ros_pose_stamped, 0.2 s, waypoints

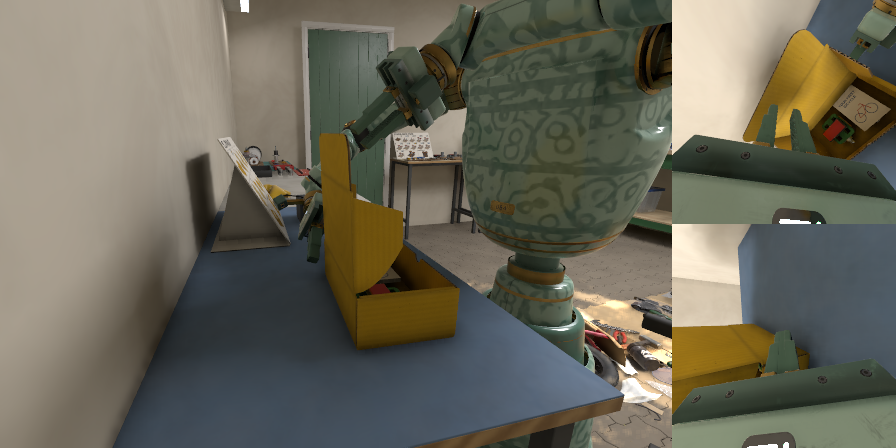R 575 -77 46, 39 75 -54, 13 -62 -77, 0. L 534 45 275, 74 -16 -65, -67 -11 -73, 19. Base. Camera 793 490 278, -41 -87 -27, -90 43 -1
right_pose: {position: {x: 0.5749, y: -0.0773, z: 0.0456}, orientation: {x: -0.876, y: 0.030, z: -0.209, w: 0.433}}
right_gripper: {position: 0.0000}
left_pose: {position: {x: 0.5340, y: 0.0448, z: 0.2752}, orientation: {x: -0.656, y: 0.629, z: -0.356, w: 0.217}}
left_gripper: {position: 0.0189}
base: {forward: 0.0000, left: 0.0000, turn_left: 0.000}

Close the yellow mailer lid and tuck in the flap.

right_pose: {position: {x: 0.5749, y: -0.0775, z: 0.0459}, orientation: {x: -0.877, y: 0.029, z: -0.211, w: 0.431}}
right_gripper: {position: 0.0004}
left_pose: {position: {x: 0.5589, y: 0.0108, z: 0.2971}, orientation: {x: -0.592, y: 0.673, z: -0.361, w: 0.256}}
base: {forward: -0.0002, left: -0.0001, turn_left: 0.000}
